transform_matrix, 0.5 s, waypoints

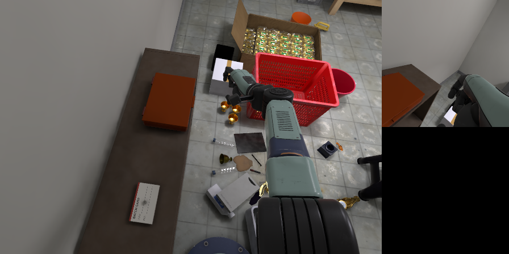R 633 194 194, 25 35 -90, 90 27 35, 30, tips 16 16 107, 16 78 107, 6 44 74, -10 40 66, -22 39 60. Camera 121 285 807, 49 1 -87, 13 -99 6
matrix: -0.368 0.896 0.250 0.633 0.897 0.271 0.350 0.194 0.246 0.353 -0.903 0.194; gripper: 0.030; thumb: 0.016 0.016 0.107; index: 0.016 0.078 0.107; middle: 0.006 0.044 0.074; ring: -0.010 0.040 0.066; little: -0.022 0.039 0.060

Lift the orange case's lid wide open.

matrix: -0.836 0.501 0.223 0.671 0.539 0.676 0.503 0.246 0.101 0.541 -0.835 0.099; thumb: 0.016 0.015 0.107; middle: 0.007 0.044 0.074; little: -0.021 0.039 0.060
